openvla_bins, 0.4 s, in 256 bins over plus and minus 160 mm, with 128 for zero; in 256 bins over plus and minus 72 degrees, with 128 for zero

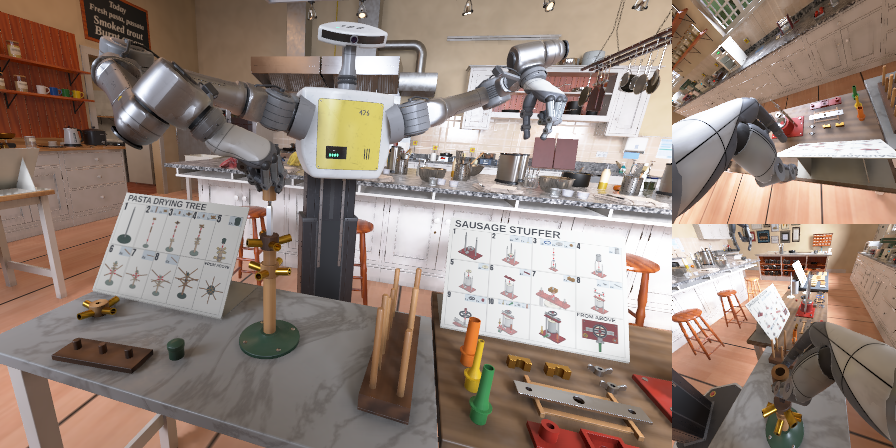R -137 -77 637, 9 64 76, 97 14 -22, 11, tips 16 32 134, 16 69 135, 7 48 67, -11 46 60. L 530 -239 833, -6 96 27, -25 -28 93, 24, tips 14 -23 134, 17 -78 135, 7 -47 80, -11 -43 71. Base. Camera 471, 6 -96 -27

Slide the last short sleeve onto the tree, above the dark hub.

128 136 130 128 128 128 0 128 128 128 128 128 128 128 128 128 128 128 128 128 128 128 128 128 128 59 128 128 128 128 128 128 128 128 128 128 128 128 128 128 128
